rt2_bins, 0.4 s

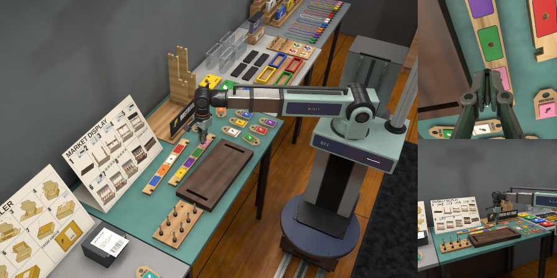R 328 -567 887, 1 0 -100, -22 -98 0, 6. Base. Camera 1497 107 2148, -64 -35 -68, -48 87 0

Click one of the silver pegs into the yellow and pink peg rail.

0 109 123 113 128 128 126 255 128 128 128
